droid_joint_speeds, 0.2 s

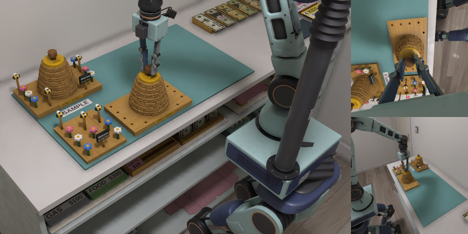R joints -19 17 1 105 0 58 99, 456 151 186, 0 0 -100, -98 -18 0, 28. Torso joints 313. Base. Camera -430 917 1021, 52 -53 -67, -68 -73 5

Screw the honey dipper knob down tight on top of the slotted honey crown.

[-0.01, -0.01, -0.02, 0.00, 0.00, 0.01, 0.11, 0.87, 0.001, 0.000, 0.000, 0.00]
